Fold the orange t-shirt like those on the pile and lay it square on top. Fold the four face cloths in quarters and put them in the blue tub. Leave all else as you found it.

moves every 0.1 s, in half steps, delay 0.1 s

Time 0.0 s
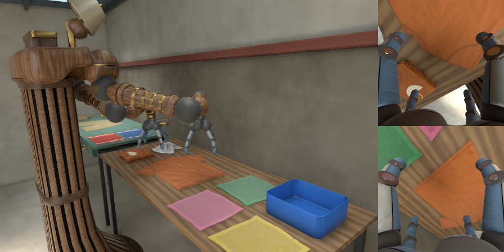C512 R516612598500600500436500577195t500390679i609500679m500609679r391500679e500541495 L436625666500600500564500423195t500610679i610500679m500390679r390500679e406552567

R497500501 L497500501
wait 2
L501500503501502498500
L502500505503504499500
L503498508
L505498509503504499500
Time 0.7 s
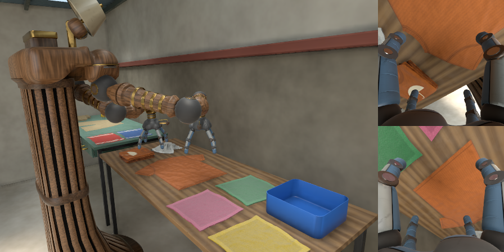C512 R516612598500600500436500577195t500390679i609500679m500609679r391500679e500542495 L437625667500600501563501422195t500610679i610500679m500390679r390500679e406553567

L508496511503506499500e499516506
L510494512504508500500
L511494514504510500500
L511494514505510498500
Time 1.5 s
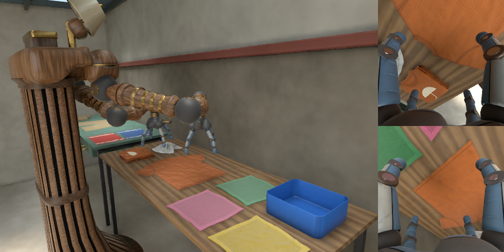C512 R516612598500600500436500577195t500390679i609500679m500609679r391500679e500542495 L443622673501600508552507415195t500610679i610500679m500390679r390500679e406558570

L519488520508516502500e500524513
L521488521508518502500e499526515
L523488522511518501500e497526516
L524488519511520501500e495528515
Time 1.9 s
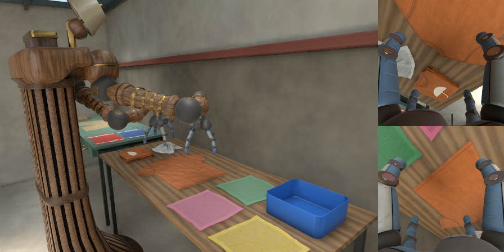C512 R516612598500600500436500577195t500390679i609500679m500609679r391500679e500542495 L448619678501599515540513409195t500610679i610500679m500390679r390500679e406564573

L523488518512520503500e495530515
L524488519512522503500e496532518
L524488519512524503500e495532520
L525488517513524506500e492534521
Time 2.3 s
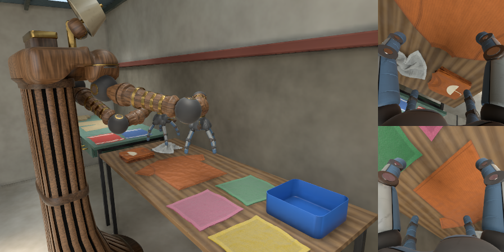C512 R516612598500600500436500577195t500390679i609500679m500609679r391500679e500542495 L454616682501597523525522406195t500610679i610500679m500390679r390500679e405570576

L526488515513524506500e491536522
L527490513514526507500e491536522
L528492511514528509500e489538522
L527494509514528511500e488538525
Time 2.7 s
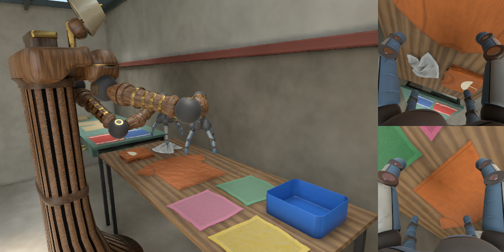C512 R516612598500600500436500577195t500390679i609500679m500609679r391500679e500542495 L460613686500595532504532406195t500610679i610500679m500390679r390500679e403577581

L526496506514530511500e485540526
L525498503514532513500e485540526
L524502501515532514500e484540528
L525504499516532517500e482540529
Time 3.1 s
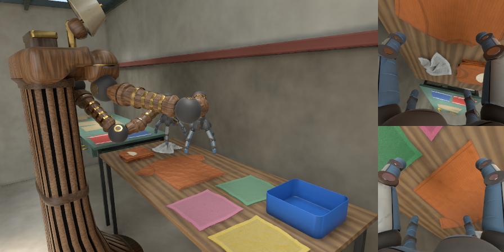C512 R516612598500600500436500577195t500390679i609500679m500609679r391500679e500542495 L466612687499591542479541411195t500610679i610500679m500390679r390500679e400586587

L524508496515532519500e481540531
L521514493515532520500e478542532
L519520489515534523500e475542532
L515524487516534526500e473542532
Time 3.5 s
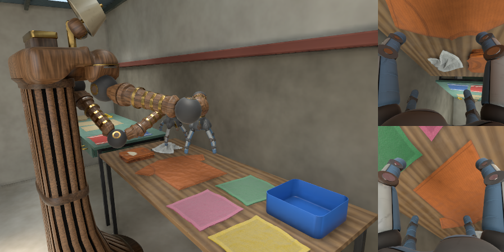C512 R516612598500600500436500577195t500390679i609500679m500609679r391500679e500542495 L472614686497584553452545425195t500610679i610500679m500390679r390500679e396595593

L511528486516534526500e471540533
L509536482515534528500e468540533
L504542482514534531500e467540535
L500548482514534531500e466540537
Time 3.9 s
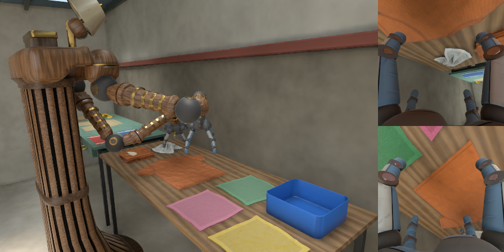C512 R516612598500600500436500577195t500390679i609500679m500609679r391500679e500541495 L475620683495576564425540447195t500610679i610500679m500390679r390500679e389604600

L499550484513532528500e466540539
L498550490509526522500e467536544
L499544502503516508500e473532551
L505530509494504490500e482524551
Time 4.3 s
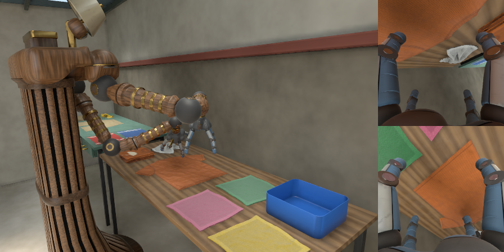C512 R516612598500600500436500577195t500390679i609500679m500609679r391500679e500542495 L475631680495569572409527468195t500610679i610500679m500390679r390500679e382612609

L508514515486496478500e490518548
L512504517481492471500e494514544
L511502514480490468500e492512543
L511500510479488470500e492510543
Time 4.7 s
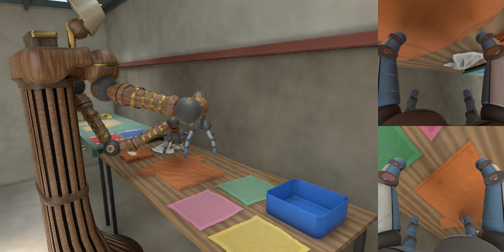C512 R516612598500600500436500577195t500390679i609500679m500609679r391500679e500542495 L478634683505576565416538462195t500610679i610500679m500390679r390500679e379617619

L507500508478488472500e491510542
L504500511478488472500e487512540
L499500515476486473500e484512541
L492498525475484474500e484510541
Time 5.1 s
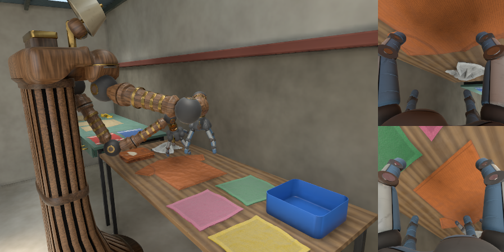C512 R516612598500600500436500577195t500390679i609500679m500609679r391500679e500542495 L480635685516583553429547447195t500610679i610500679m500390679r390500679e376619628

L485494535475480474500e483510540
L479492543473476473500e481510540
L475488546473474473500e482510538
L472486549473474473500e480508537
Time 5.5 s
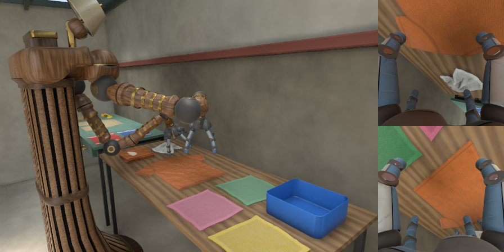C512 R516612598500600500436500577195t500390679i609500679m500609679r391500679e500542495 L477633692525588540449547428195t500610679i610500679m500390679r390500679e372621637

L469484545472476475500e478508536
L469478541472476475500e479508534
L472474535474478476500e478508532
L478470527478482476500e479506530
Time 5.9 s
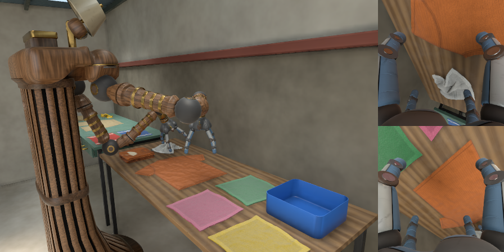C512 R516612598500600500436500577195t500390679i609500679m500609679r391500679e500542495 L472629700536589528473538412195t500610679i610500679m500390679r390500679e368623645

L483464516482488478500e482504529
L488460505484492479500e485502526
L495456497486496482500e488500525
L498456490488498483500e488500525
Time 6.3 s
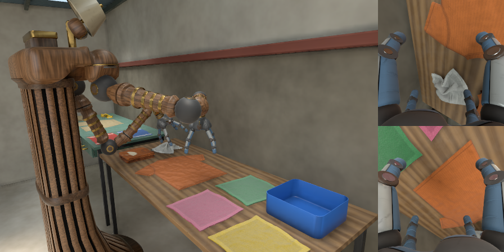C512 R516612598500600500436500577195t500390679i609500679m500609679r391500679e500542495 L469621703548586519487529405195t500610679i610500679m500390679r390500679e363624651

L497456488488500483500e488502525
L494456484488500483500e487502522
L492456480488502483500e485502522
L491458478487502485500e483502521
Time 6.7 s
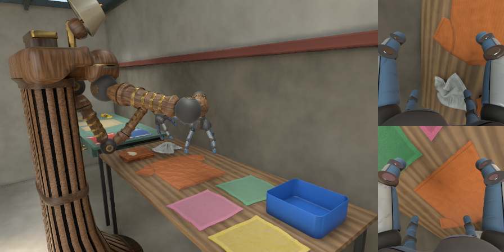C512 R516612598500600500436500577195t500390679i609500679m500609679r391500679e500542495 L470610699558580513491522403195t500610679i610500679m500390679r390500679e360625656

L489460477487502485500e483500521
L487462476486504487500e483500521
L485464472486504487500e484502519
L485462472487506489500e487500522
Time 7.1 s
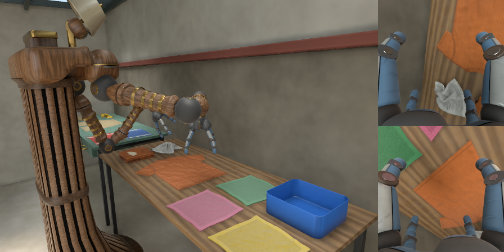C512 R516612598500600500436500577195t500390679i609500679m500609679r391500679e500542495 L468601694566575504491514401195t500610679i610500679m500390679r390500679e357625660

L486462473491508491500e491496527
L489460477493510492500e497492534
L492460480495512496500e502488541
L493462488501514498500e507482550
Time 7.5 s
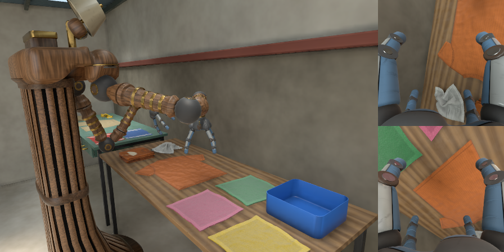C512 R516612598500600500436500577195t500390679i609500679m500609679r391500679e500542495 L466593688571570496486509401195t500610679i610500679m500390679r390500679e354624665

L493466492504514502500e507478559
L488472497505514504500e505476563
L485478499506516505500e501474563
L482484500507516508500e496474563
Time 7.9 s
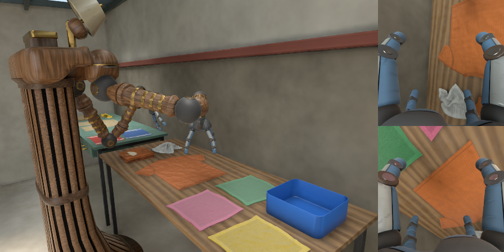C512 R516612598500600500436500577195t500390679i609500679m500609679r391500679e500542495 L464586686569572491476512404195t500610679i610500679m500390679r390500679e356620677

L477490502507514508500e491472564
L473496505506512510500e487472563
L469500505507512512500e485470564
L467500504509514513500e482464565
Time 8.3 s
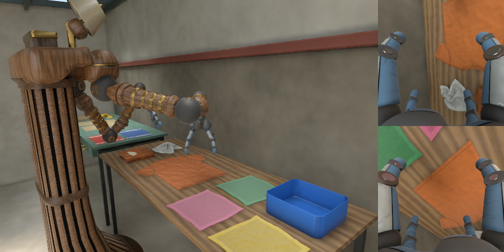C512 R516612598500600500436500577195t500390679i609500679m500609679r391500679e500542495 L459584686563577489466515407195t500610679i610500679m500390679r390500679e353614691

L467500499509514513500e482460565
L471496495507514512500e485458564
L477494489506516510500e491456560
L480492481507514508500e493456556
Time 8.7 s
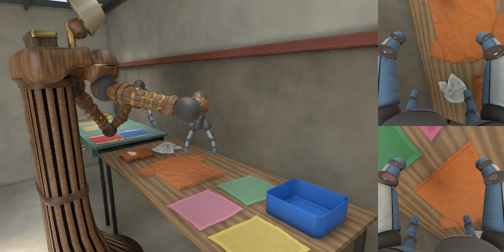C512 R516612598500600500436500577195t500390679i609500679m500609679r391500679e500542495 L453584686555583489455518413195t500610679i610500679m500390679r390500679e349606704

L484490479507514508500e497454552
L485490477508514506500e497454547
L483494476506514505500e496456545
L479498479505512507500e495458542
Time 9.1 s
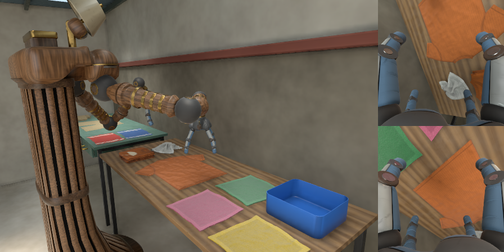C512 R516612598500600500436500577195t500390679i609500679m500609679r391500679e500541495 L449582681549587489445521419195t500610679i610500679m500390679r390500679e348597715

L478500481505512509500e497456538
L476502481505510509500e493456537
L474506485505510509500e492456534
L473508487505510512500e494456535
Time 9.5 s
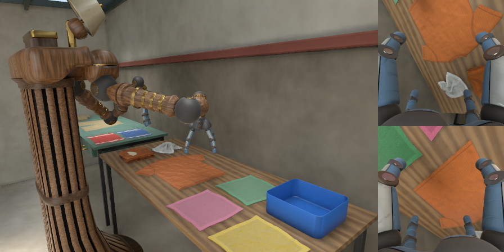C512 R516612598500600500436500577195t500390679i609500679m500609679r391500679e500541495 L444582677542590489438520425195t500610679i610500679m500390679r390500679e347587724

L472508489505508512500e496456531
L471510490504508511500e492458530
L469512491504508511500e490460526
L468512493504506511500e490460524
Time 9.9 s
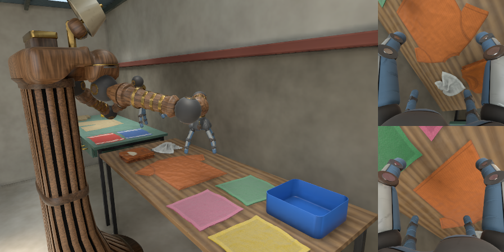C512 R516612598500600500436500577195t500390679i609500679m500609679r391500679e500542495 L438585674534593490431518430195t500610679i610500679m500390679r390500679e345578731

L470512494504506511500e491460522
L469512496505504512500e494462522
L468512498505504512500e495462520
L469512500503504512500e490464520
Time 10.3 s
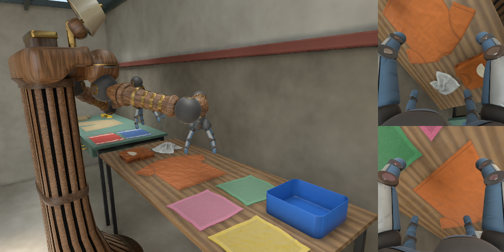C512 R516612598500600500436500577195t500390679i609500679m500609679r391500679e500541495 L432587673526596493428515433195t500610679i610500679m500390679r390500679e343569736

L469512500503504512500e491466518
L470512501504502511500e492468516
L470512501504502511500e493470514
L470510501502502510500e492470512
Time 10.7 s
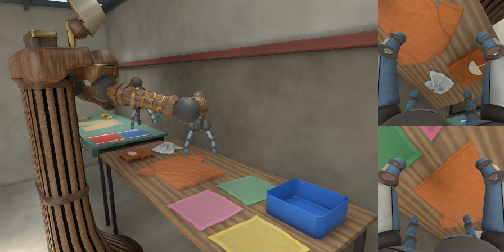C512 R516612598500600500436500577195t500390679i609500679m500609679r391500679e500542495 L425590674518598495425511435195t500610679i610500679m500390679r390500679e341562740

L472510502502502510500e492470512
L472510502502500510500e493474510
L474510503503500508500e494476508
L477508502503500508500e496476509
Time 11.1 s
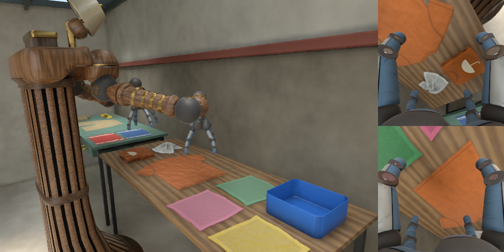C512 R516612598500600500436500577195t500390679i609500679m500609679r391500679e500541495 L419592674511599497424506435195t500610679i610500679m500390679r390500679e339556743

L477506502503500508500e496478509
L479506503501500507500e495480506
L480506504501500507500e495482506
L480506504502500505500e493484505
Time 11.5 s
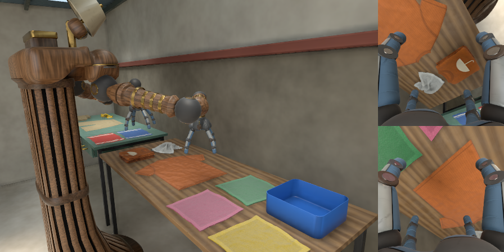C512 R516612598500600500436500577195t500390679i609500679m500609679r391500679e500542495 L415593675505600499424503435195t500610679i610500679m500390679r390500679e338551744

L484506501502500505500e495486506
L486504502e496488503
L488504501500500504500e499492502
L488504501e497492501
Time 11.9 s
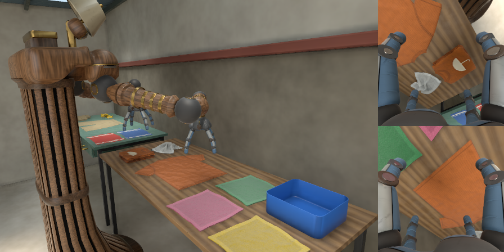C512 R516612598500600500436500577195t500390679i609500679m500609679r391500679e500542495 L411594676502600500424501436195t500610679i610500679m500390679r390500679e337548745

L491502500501500503500
L494502499
hold
hold
hold
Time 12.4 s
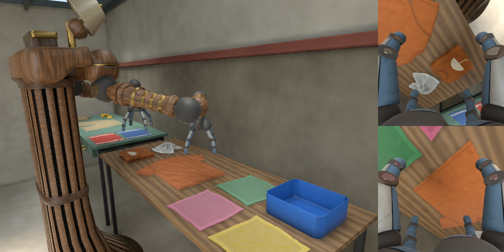C512 R516612598500600500436500577195t500390679i609500679m500609679r391500679e500542495 L410595676500600500424500436195t500610679i610500679m500390679r390500679e336546746

hold
hold
L496502500
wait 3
Li502500499r498500499
Li512500495r488500495
Li521500490r479500490
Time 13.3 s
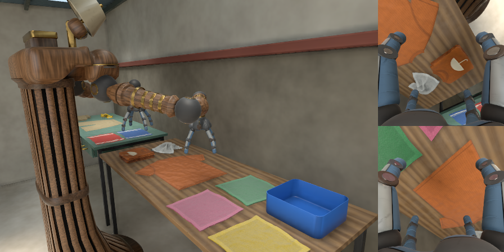C512 R516612598500600500436500577195t500390679i609500679m500609679r391500679e500542495 L410595676500600500424500436195t500610679i611500678m500390679r389500678e336547746

Li525500486r475500486
Li521500487r479500487
Li515500489r485500489
Li510500493r490500493
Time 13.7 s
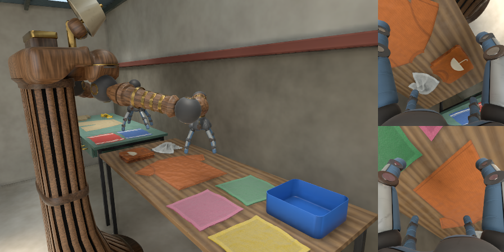C512 R516612598500600500436500577195t500390679i609500679m500609679r391500679e500542495 L410595676500600500424500436195t500610679i637500664m500390679r363500664e336547746

Li507500494r493500494
Li504500497r496500497
Ri503500499r497500499
Ri512500495r488500495 Li503500497r497500497
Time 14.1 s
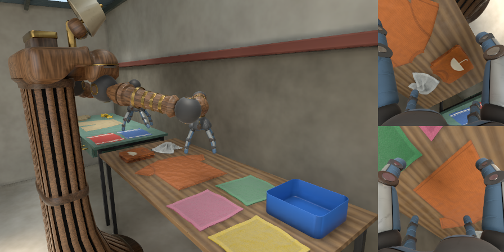C512 R516612598500600500436500577195t500390679i609500679m500609679r391500679e500542495 L410595676500600500424500436195t500610679i644500659m500390679r356500659e336547746

Ri521500490r479500490 Li501500498r499500498
Ri529500484r471500484
Ri521500487r479500487 Li503500497r497500497
Ri516500488r484500488 Lr495500496
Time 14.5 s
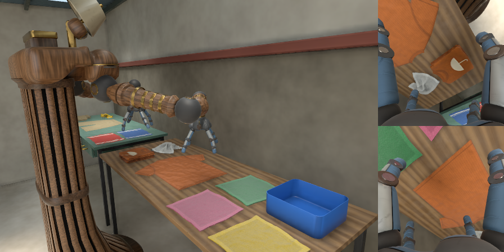C512 R516612598500600500436500577195t500390679i635500667m500609679r365500667e500542495 L410595676500600500424500436195t500610679i642500661m500390679r358500661e336547746

Ri505500495r495500495 Li505500496r495500496
Ri505500496r495500496 Li505500496
Ri505500496r495500496 Li503500497
R495500497t500501500i506500494m500499500r494500494 L497502496t500499500i500500499m500502500e504490500
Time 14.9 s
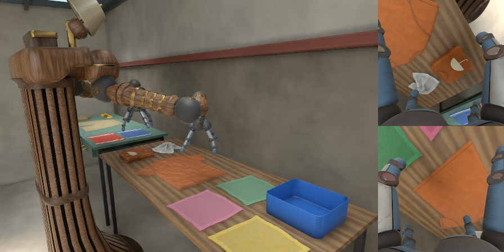C512 R516612598500600500436500577195t500390679i640500663m500609679r360500663e500542495 L410595676500600500424500436195t500610679i646500658m500390679r355500658e336547746

R492502494t500508503i503500497m500488504r497500497 L500506491t500492502i498500501m500511503r501500501e507482504
R488504492t500502500i503500497m500498500r497500497 L502510487500502500500t500498500i502500498m500502500r499500499e512478503
R485506490t500504499m500497499 L503510486t500496500m500504500e513476504
R485506490500502500500m500501498 L501510485t500498499e513482502
